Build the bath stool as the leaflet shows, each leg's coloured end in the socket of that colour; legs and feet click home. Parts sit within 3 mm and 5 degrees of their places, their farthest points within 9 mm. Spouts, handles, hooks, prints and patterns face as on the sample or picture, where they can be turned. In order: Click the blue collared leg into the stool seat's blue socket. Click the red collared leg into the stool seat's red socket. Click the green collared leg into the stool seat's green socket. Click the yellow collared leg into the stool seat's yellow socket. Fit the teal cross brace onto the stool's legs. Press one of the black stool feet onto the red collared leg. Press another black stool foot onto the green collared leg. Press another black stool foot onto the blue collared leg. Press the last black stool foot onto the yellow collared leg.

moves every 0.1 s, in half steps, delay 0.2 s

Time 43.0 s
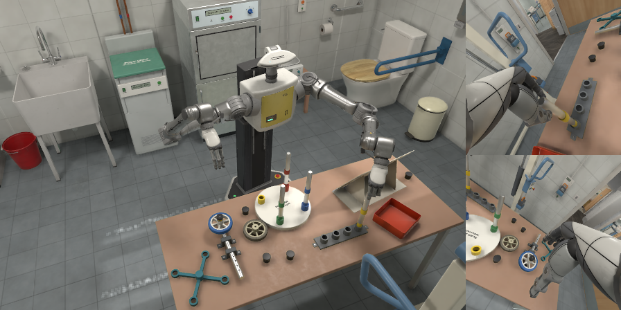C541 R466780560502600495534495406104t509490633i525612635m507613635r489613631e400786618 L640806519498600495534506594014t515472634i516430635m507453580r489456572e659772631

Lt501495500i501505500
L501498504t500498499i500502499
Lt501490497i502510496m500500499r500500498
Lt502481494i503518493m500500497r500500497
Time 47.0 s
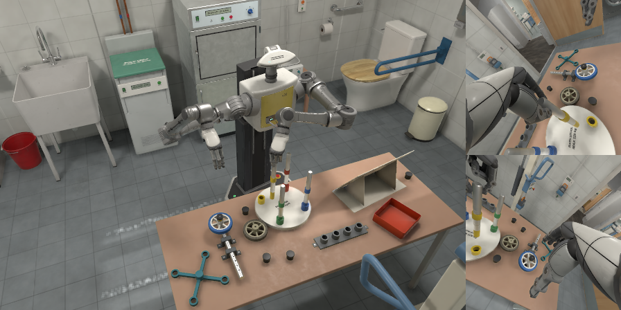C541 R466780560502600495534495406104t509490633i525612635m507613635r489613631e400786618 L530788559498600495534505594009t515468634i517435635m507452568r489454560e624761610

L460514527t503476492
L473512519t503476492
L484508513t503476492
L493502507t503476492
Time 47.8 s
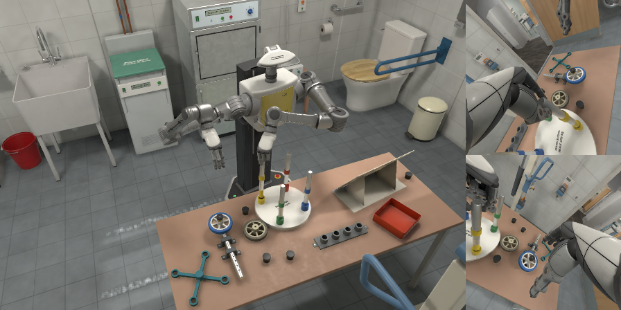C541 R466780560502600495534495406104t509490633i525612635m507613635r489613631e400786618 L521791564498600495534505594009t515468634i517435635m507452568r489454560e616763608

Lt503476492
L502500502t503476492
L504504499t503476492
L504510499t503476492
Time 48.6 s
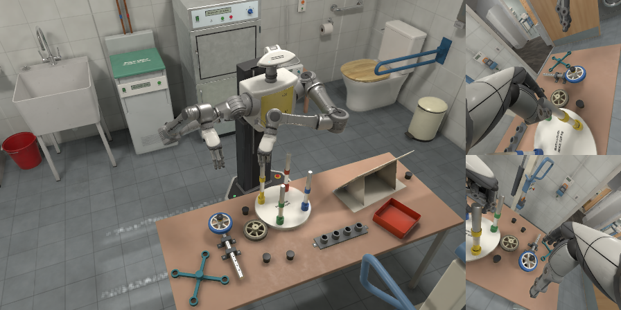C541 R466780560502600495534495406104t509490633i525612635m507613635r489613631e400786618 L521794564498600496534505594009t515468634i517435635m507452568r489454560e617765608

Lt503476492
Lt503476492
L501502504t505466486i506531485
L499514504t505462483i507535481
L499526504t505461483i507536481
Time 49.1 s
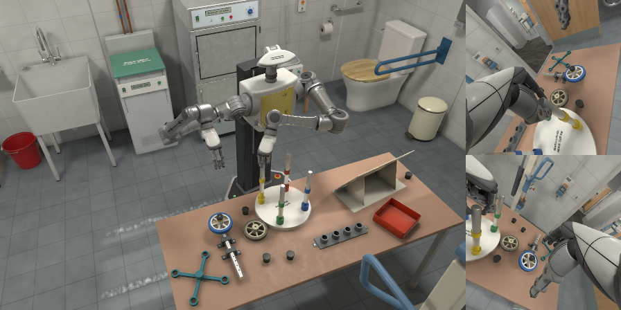C541 R466780560502600495534495406104t509490633i525612635m507613635r489613631e400786618 L521795564498600496534505594008t516468634i517435635m507452568r489454560e617766608

L498534502t505461483
L500532502t505461483i507537481
L501526504t505461482i507537480
L501520504t505462482
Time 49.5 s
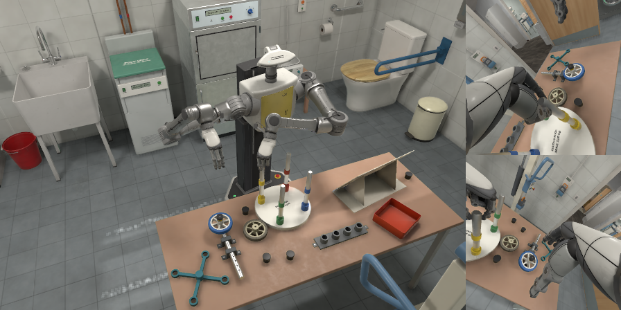C541 R466780560502600495534495406104t509490633i525612635m507613635r489613631e400786618 L520802564498600496534505594008t516467634i517435635m507452568r489454560e617770609

L501518504t505462483
L500514502t505463483
L500508502t505463483
L500502502t504462483
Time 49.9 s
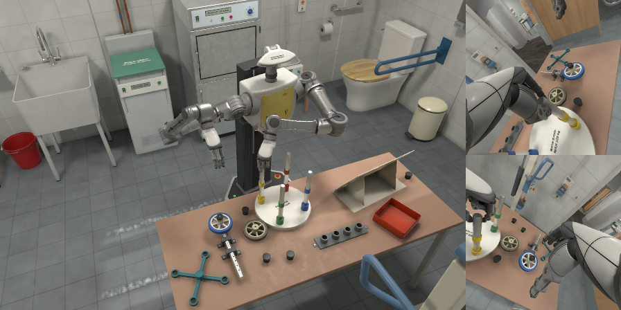C541 R467780560502600495534495406104t509490633i525612635m507613635r489613631e400786618 L521803564498600495534506594007t516467634i517434635m507452568r489454560e617771609

L500498502t504462483
L500494502t504462482
Lt504462482
Lt504462482
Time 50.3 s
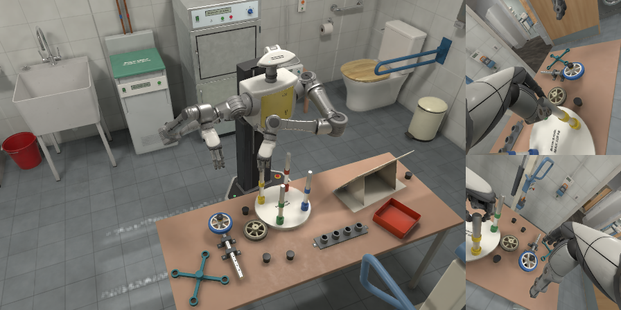C541 R466780560502600495534495406104t509490633i525612635m507613635r489613631e400786618 L520802564498600496534505594007t516467634i517434635m507452568r489454560e617771609

Lt504462482
Lt504462482
L501498504t502480493i503520492
Lt500501500i500501500
L501500504i500499500
hold
Lt500500499i500500499
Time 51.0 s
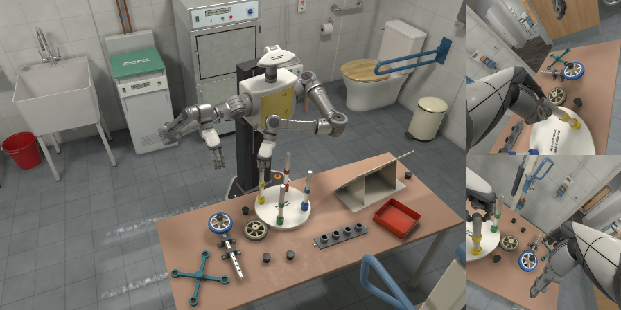C541 R466780560502600495534495406104t509490633i525612635m507613635r489613631e400786618 L520802564498600495534505594010t515469634i517433636m507452568r489454560e617771609

L501498504i500500499
Lt499504500i500496500m500500501
Lt499508500i500491500m500500502r500502505
Lt499509500i500488500m500501506r500501506
Lt499506500i499492500m499500506r500501506
Li499497500m499500507r500501506
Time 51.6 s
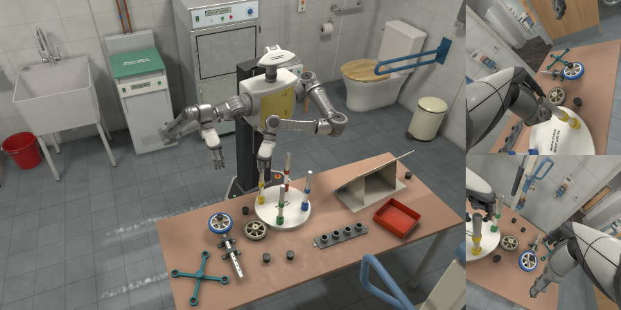C541 R466780560502600495534495406104t509490633i525612635m507613635r489613631e400786618 L520803564498600496534505594020t514475634i517425635m507452569r489455563e617771609

L502486502m500500506e498488498
L500470502m500501505r500501503e498478498
L500444502m500500502e498462498
L501424504m500500501
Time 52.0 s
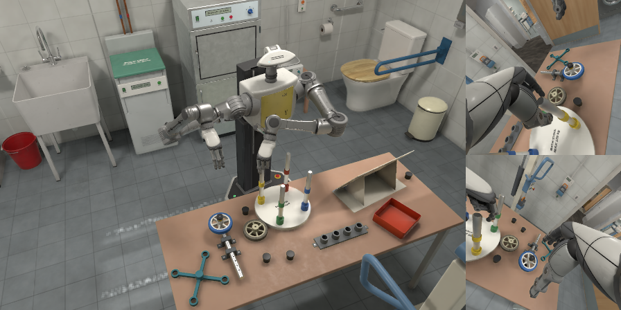C541 R466780560502600495534495406104t509490633i525612635m507613635r489613631e400786618 L520801564498600496534505594026t514479634i516420635m507453578r489456570e617769608

L503420504
L501426504
L501448506498500500500
L501462506
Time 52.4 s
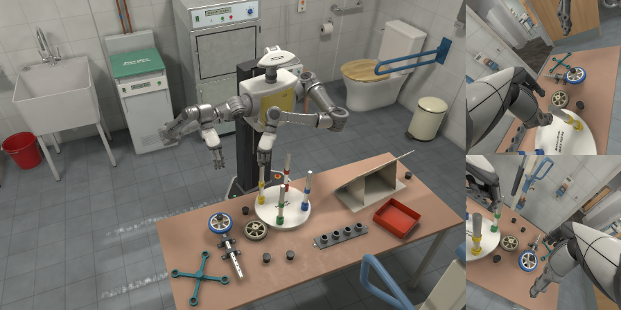C541 R466780560502600495534495406104t509490633i525612635m507613635r489613631e400786618 L520787564498600495534505594026t514479634i516420635m507453580r489457571e616759608

L503478506
L505486505
L503494506
hold
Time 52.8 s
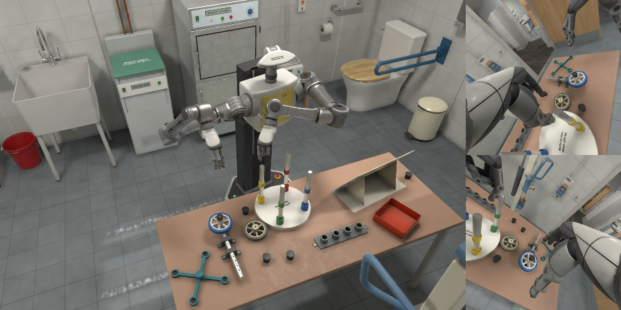C541 R466780560502600495534495406104t509490633i525612635m507613635r489613631e400786618 L521780565498600495534506594026t514479634i516420635m507453580r489457571e616756608

L501498504
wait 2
B500498500
B499494499
B499489498
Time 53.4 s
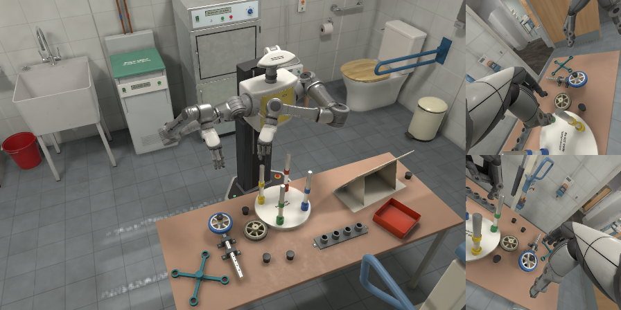C541 R466780560502600495534495406104t509490633i525612635m507613635r489613631e400786618 L521780565498600495534506594026t514479634i516420635m507453580r489457571e616756608

B498483497
B498477496
B497472496
B497467495
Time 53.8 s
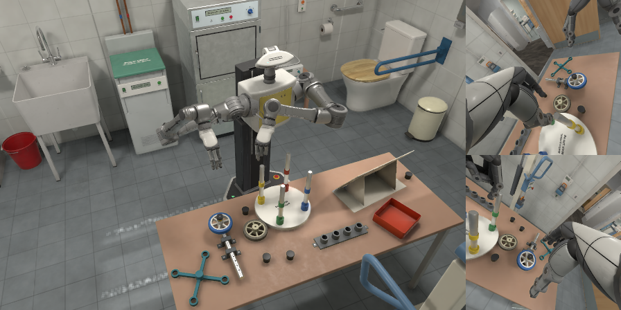C541 R461780558502600495533495406104t509490633i525612635m507613635r489613631e394786617 L515780563498600495535506594026t514479634i516420635m507453580r489457571e609756605

B496462494
B495457493
B495453492
B495449491
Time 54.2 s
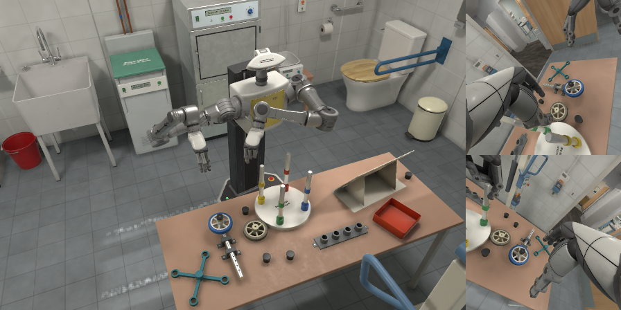C541 R446780553502600495532495405104t509490633i525612635m507613635r489613631e379786613 L501780558498600495536506593026t514479634i516420635m507453580r489457571e594756598

B494446491
B493442491
B493440491
B494438490
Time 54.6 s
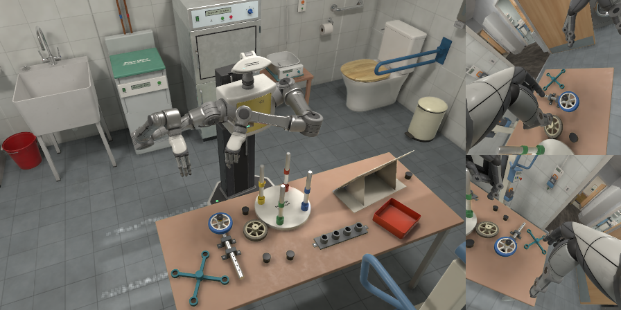C541 R423780547502600495530495405104t509490633i525612635m507613635r489613631e356786608 L478780550498600495539506592026t514479634i516420635m507453580r489457571e571756588

B493436489
B493434489
B493434489
B493433489
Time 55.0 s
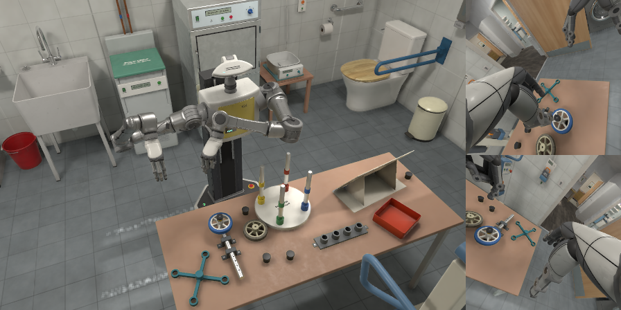C541 R395780540501600495527495404104t509490633i525612635m507613635r489613631e330786603 L450780542497600495541506591026t514479634i516420635m507453580r489457571e544756576

B493434489
B493435490
B493436490
B493437490
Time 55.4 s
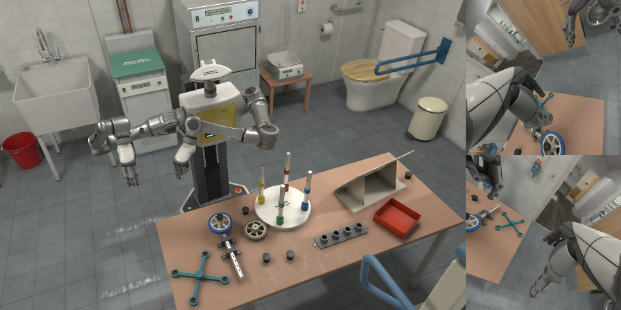C541 R365780534501600495524495403104t509490633i525612635m507613635r489613631e302786598 L420780533498600495544506590026t514479634i516420635m507453580r489457571e515756565

B493440490
B494443490
B494445491
B495448492
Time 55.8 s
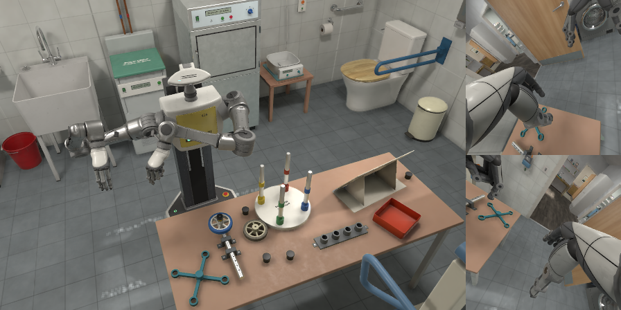C541 R337780529501600495521495402104t509490633i525612635m507613635r489613631e277786595 L392780527497600495547506588026t514479634i516420635m507453580r489457571e489756556

B495453493
B495458493
B496462493
B496466494
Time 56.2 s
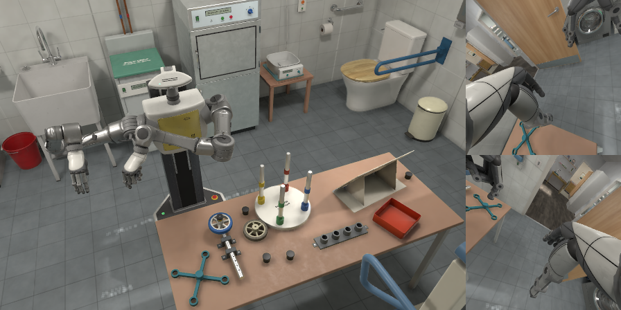C541 R314780525501600495519495402104t509490633i525612635m507613635r489613631e256786593 L369780522497600495549506587026t514479634i516420635m507453580r489457571e468756549

B497471496
B498477497
B499483497
B499488498
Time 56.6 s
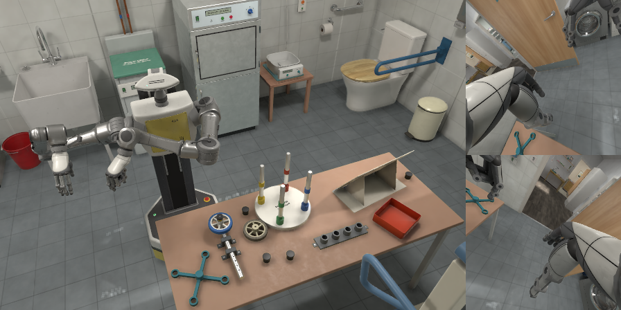C541 R300780523501600495518495402104t509490633i525612635m507613635r489613631e244786592 L354780519497600495550506586026t514479634i516420635m507453580r489457571e455756545

B499494499
hold
hold
hold
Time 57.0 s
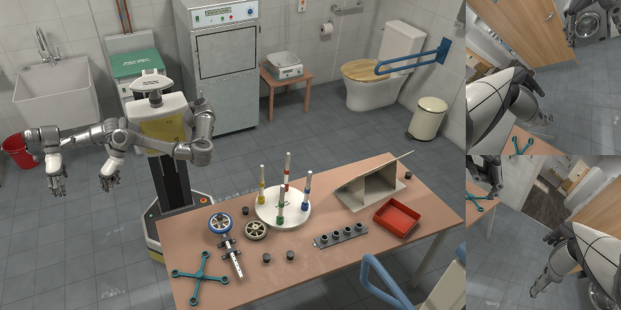C541 R295780523501600495517495402104t509490633i525612635m507613635r489613631e241786592 L350780518497600495550506586026t514479634i516420635m507453580r489457571e451756544

hold
hold
hold
hold
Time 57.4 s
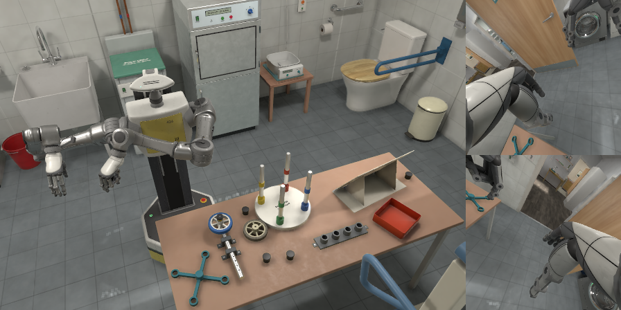C541 R296780523501600495517495402104t509490633i525612635m507613635r489613631e241786592 L350780518497600495550506586026t514479634i516420635m507453580r489457571e451756544

R501498504 L504498501t500501500i500499500
R488498512e497504521 L517498493t499505500i500495500
R472498525500502500500e493500548 L534500483t499507500i500493500
R453498538500512500500e492492574 L557500467500502500500i500494500
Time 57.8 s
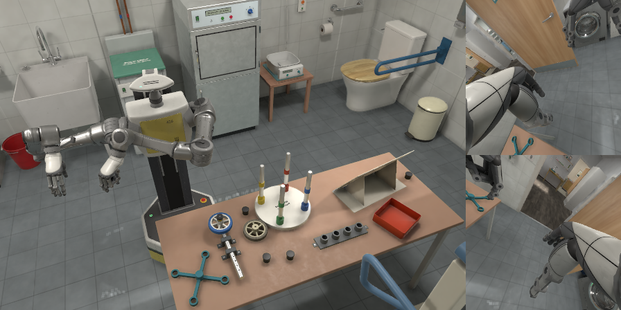C541 R295780523501600495517495402104t509490633i525612635m507613635r489613631e240786593 L350780518497600495550506586027t514479634i516419635m507453580r489457571e452756544

R441498548500526500500e493496584 L578502455500506500500
R432498553500534500500e497496594 L593502445500508500500
R430496554500536502500e499504585 L598502440500510500500
R435496547500530502500e504508564 L599502438500512500500
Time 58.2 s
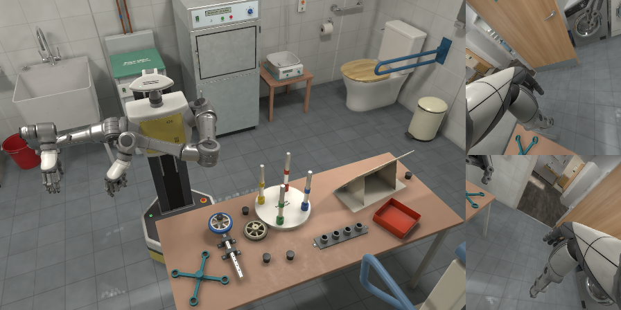C541 R285780530501600495505495400104t509490633i525612635m507613635r489613631e239786610 L363781510497600495553506585037t513486634i516412635m507453580r489457571e465759546

R449498536500524502500e505512544 L600504440500512500500
R464498526500518502500e504502536 L599504438500512500500
R477498520500512502500e503492530 L597502438500512500500
R486498514e502488526 L598502440500510500500
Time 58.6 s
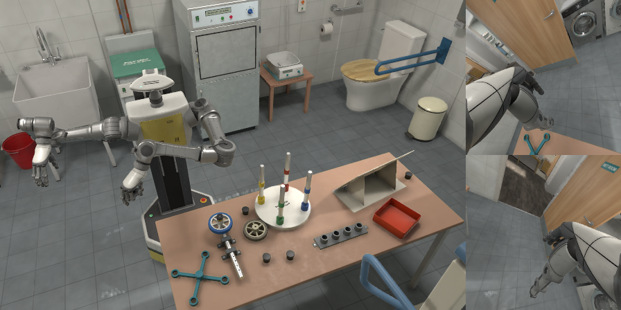C541 R272780539500600494486494401104t509490633i525612635m507613635r489613631e240787621 L383782497497600496560505580037t513486634i516412635m507453580r489457571e480763550

R491498509e501486522 L600502440498510500500
Re500490514 L600502440498510500500
L598504440500512500500
L598504440500512500500
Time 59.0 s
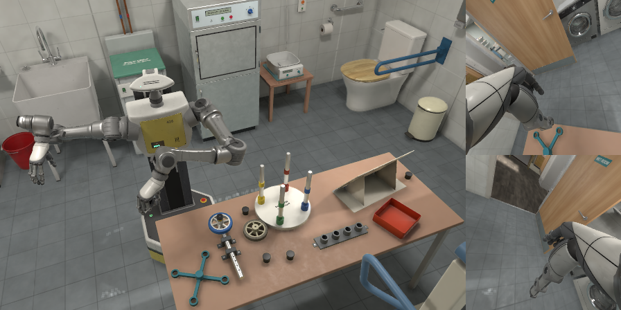C541 R269780541499600495482494402104t509490633i525612635m507613635r489613631e240785626 L403783484496600496566506575037t513486634i516412635m507453580r489457571e490764554

L600508440500512500500
L596518442498510498500
R501498504 L592532443498510498500
L583552448498512498500
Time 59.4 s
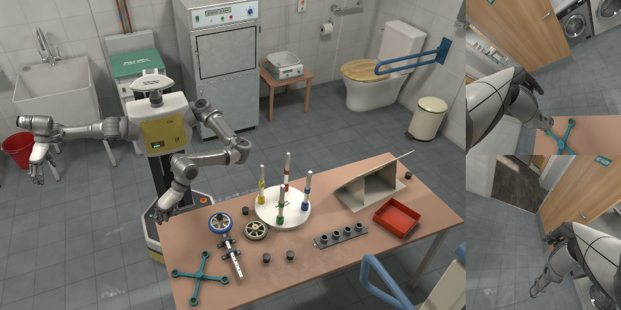C541 R269780541499600495482494402104t509490633i525612635m507613635r489613631e240785626 L423784471495600497572505569037t513486634i516412635m507453580r489457571e494765556

L574570456500512500500
L557588467500512500500
L543598477498510498500
L526608488498510498500
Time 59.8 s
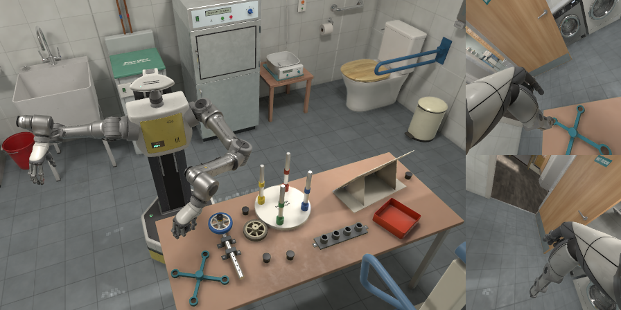C541 R269780541499600495482494402104t509490633i525612635m507613635r489613631e240785626 L439796461495600497577505563037t513486634i516412635m507453580r489457571e492771555

L513612494498512498500
L506614499500512500500e477550498
L500614502500512500500e475546498
L503614504500510500500
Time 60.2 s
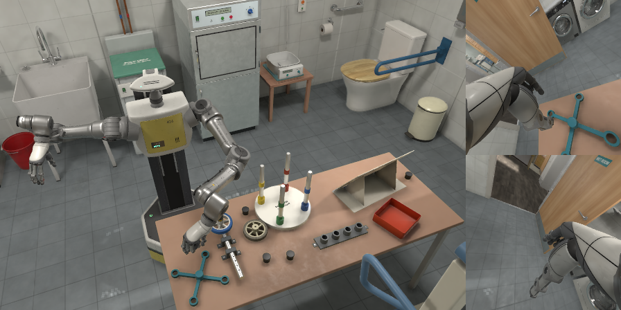C541 R269780541499600495482494402104t509490633i525612635m507613635r489613631e240785626 L444819458495600497583505556037t513486634i516412635m507453580r489457571e489782555

L501612504498510500500
L501596504
L500578502500504498500
L500552502500502498500
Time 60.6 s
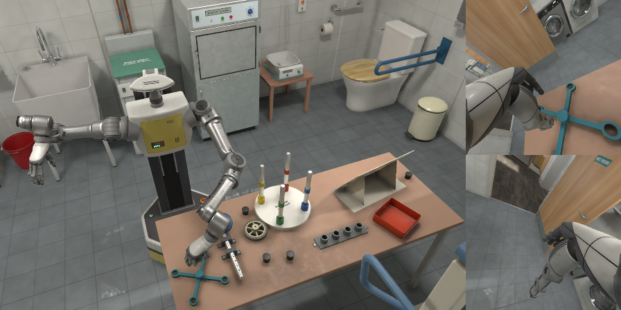C541 R269780541499600495482494402104t509490633i525612635m507613635r489613631e240785626 L444842458495600497586506550037t513486634i516412635m507453580r489457571e483792555

L501534504
L503518504
L500510502
hold
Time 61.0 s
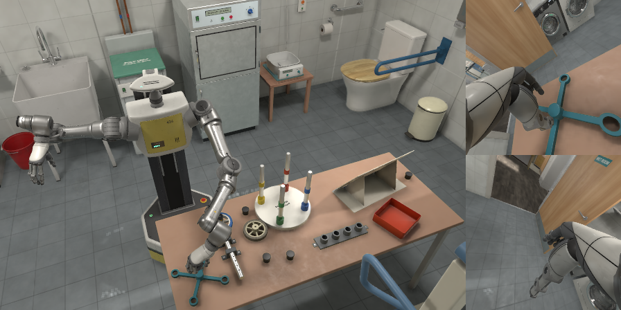C541 R269780541499600495482494402104t509490633i525612635m507613635r489613631e240785626 L444853458495600498587505549037t513486634i516412635m507453580r489457571e480795555

hold
hold
hold
L501506504t500498500i500502500
